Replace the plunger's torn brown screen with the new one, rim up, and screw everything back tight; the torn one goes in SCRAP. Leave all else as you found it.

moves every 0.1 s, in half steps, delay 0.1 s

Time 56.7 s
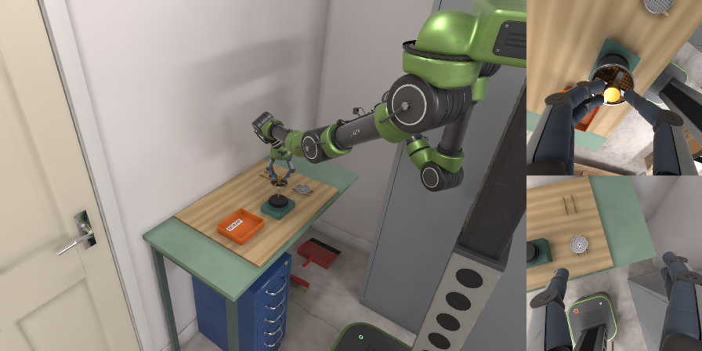C533 R601670578470585544575492566126t500425646i512574647m488574647e658659492 L525696543500600499597500477026t500522646i512479647m488479646e551623474

Lt500494500i500505500m500504500
Li500501500m500505500
Lt500497499i500503499m500501500
L501498496500498500500t500492497i500507498m500504499
L500500497500488500500t500488495i500510497m500508497
L500500497502450501500t500490496i500509497m500507497
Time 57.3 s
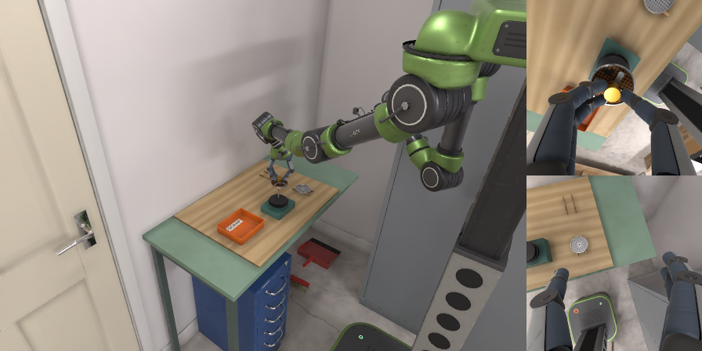C533 R601670578470585544575492566126t500425646i512574647m488574647e658659492 L525696543500600499597500477017t500517646i512482647m488482647e551623474

L500498500502408501500
L501498498500376500500t500492497
L501498498501364498500t500490497i500509497m500507498
L500498497501362498500t500489495i500510496m500508497
L500498497503362500500t500488495i500511496m500509497
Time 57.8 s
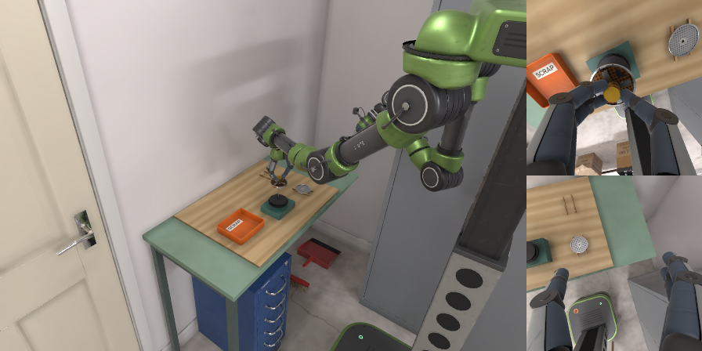C533 R601670578470585544575492566126t500425646i512574647m488574647e658659492 L524696544500600499587501549016t500516645i512483647m488483646e555635464

L500498497502362501500
L501498498502362501500
L501498498502362501500
L500498500503370500500
L500498500503408500500
